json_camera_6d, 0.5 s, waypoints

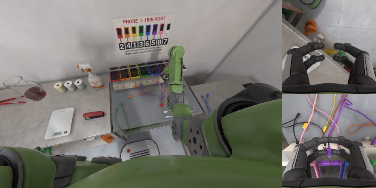R 220 -125 802, 0 53 85, -98 17 -11, 0, tips 18 -7 131, 18 5 131, -18 12 130, -18 -11 130. L -572 371 517, 0 53 85, -55 71 -44, 21, tips 18 18 131, 18 -18 130, -18 -19 130, -18 19 131. Base. Camera 739, 0 -53 -85
{"right": {"position": [0.220, -0.125, 0.802], "rotation": [0.204, 0.832, -0.515, -0.979, 0.174, -0.108], "gripper": 0.000, "thumb": [0.018, -0.007, 0.131], "index": [0.018, 0.005, 0.131], "middle": [-0.018, 0.012, 0.130], "ring": [-0.018, -0.011, 0.130]}, "left": {"position": [-0.572, 0.371, 0.517], "rotation": [0.838, 0.465, -0.285, -0.546, 0.712, -0.443], "gripper": 0.021, "thumb": [0.018, 0.018, 0.131], "index": [0.018, -0.018, 0.130], "middle": [-0.018, -0.019, 0.130], "ring": [-0.018, 0.019, 0.131]}, "base": [0.000, 0.000, 0.000]}

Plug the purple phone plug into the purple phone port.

{"right": {"position": [0.216, -0.140, 0.811], "rotation": [0.207, 0.832, -0.515, -0.978, 0.175, -0.109], "gripper": 0.000, "thumb": [0.018, 0.016, 0.109], "index": [0.018, -0.028, 0.097], "middle": [-0.018, -0.021, 0.100], "ring": [-0.018, 0.022, 0.100]}, "left": {"position": [-0.572, 0.370, 0.518], "rotation": [0.838, 0.465, -0.286, -0.546, 0.712, -0.443], "gripper": 0.020, "thumb": [0.018, 0.018, 0.130], "index": [0.018, -0.018, 0.130], "middle": [-0.018, -0.019, 0.130], "ring": [-0.018, 0.019, 0.131]}, "base": [0.000, 0.000, 0.000]}
